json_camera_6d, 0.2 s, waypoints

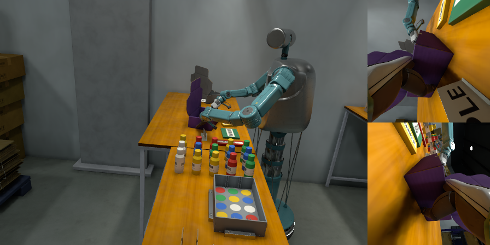R 172 -51 2035, -63 74 24, -31 5 -95, 6, tips 15 34 123, 21 54 125, 4 57 125. L 92 22 1815, -50 61 61, -31 53 -79, 6, tips 14 -37 123, 21 -57 124, 5 -60 125. Base. Camera 658, 6 -94 -34
{"right": {"position": [0.172, -0.051, 2.035], "rotation": [0.710, 0.676, -0.198, -0.309, 0.047, -0.950], "gripper": 0.006, "thumb": [0.015, 0.034, 0.123], "index": [0.021, 0.054, 0.125], "middle": [0.004, 0.057, 0.125]}, "left": {"position": [0.092, 0.022, 1.815], "rotation": [0.804, 0.590, 0.076, -0.315, 0.531, -0.787], "gripper": 0.006, "thumb": [0.014, -0.037, 0.123], "index": [0.021, -0.057, 0.124], "middle": [0.005, -0.060, 0.125]}, "base": [0.000, 0.000, 0.000]}

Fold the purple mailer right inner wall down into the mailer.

{"right": {"position": [0.172, -0.041, 2.042], "rotation": [0.698, 0.696, -0.171, -0.301, 0.067, -0.951], "gripper": 0.000, "thumb": [0.015, 0.036, 0.123], "index": [0.021, 0.052, 0.125], "middle": [0.004, 0.056, 0.124]}, "left": {"position": [0.092, 0.027, 1.817], "rotation": [0.786, 0.614, 0.078, -0.330, 0.523, -0.786], "gripper": 0.000, "thumb": [0.015, -0.040, 0.122], "index": [0.020, -0.056, 0.124], "middle": [0.005, -0.059, 0.124]}, "base": [0.000, 0.000, 0.000]}
